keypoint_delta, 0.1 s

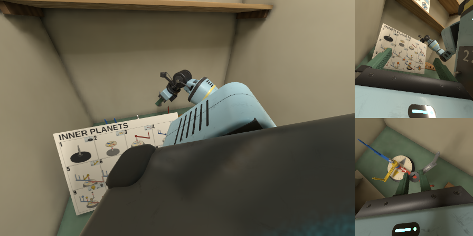R -102 358 635, -60 75 28, 41 -1 91, 25. L -183 371 -52, 2 -29 96, 98 -17 -7, 110. Base. Head -80 37. Camera 551, 0 60 80, 100 0 0

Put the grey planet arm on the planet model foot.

R462503493504500499477500454 L500500500 B500500500
